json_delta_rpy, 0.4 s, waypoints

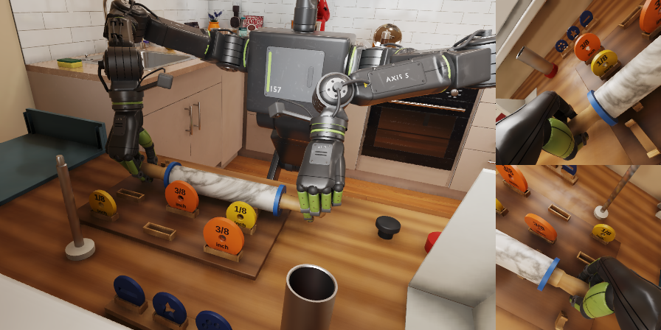R 523 -184 38, -44 17 -88, 90 1 -44, 1, tips 16 39 123, 19 65 125, 6 46 63, -10 42 56, -22 42 51. L 523 169 28, -8 11 -99, -100 -1 8, 0, tips 16 -34 122, 17 -51 123, 7 -46 63, -10 -42 57, -22 -42 51. Camera 1047 240 378, -84 -32 -44, -38 93 4

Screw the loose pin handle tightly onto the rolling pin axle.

{"right": {"position": {"x": -0.6, "y": -1.2, "z": 2.5}, "rotation": {"roll": 0.3, "pitch": 12.8, "yaw": -0.1}, "grip": 0.00, "thumb": {"thumb_x": 4.3, "thumb_y": 31.6, "thumb_z": -16.9}, "index": {"index_x": 0.9, "index_y": -27.4, "index_z": -12.3}, "middle": {"middle_x": 0.2, "middle_y": -1.2, "middle_z": -0.1}, "ring": {"ring_x": -1.0, "ring_y": 1.9, "ring_z": -0.9}, "little": {"little_x": 0.5, "little_y": -0.4, "little_z": 0.2}}, "left": {"position": {"x": 1.7, "y": 0.6, "z": 1.4}, "rotation": {"roll": -0.1, "pitch": -15.7, "yaw": 0.5}, "thumb": {"thumb_x": 2.0, "thumb_y": -26.2, "thumb_z": -11.1}, "index": {"index_x": 4.8, "index_y": 23.5, "index_z": -13.8}, "middle": {"middle_x": 0.0, "middle_y": 0.6, "middle_z": 0.8}, "ring": {"ring_x": -0.2, "ring_y": -0.2, "ring_z": -0.1}, "little": {"little_x": 0.7, "little_y": 0.8, "little_z": 0.5}}}
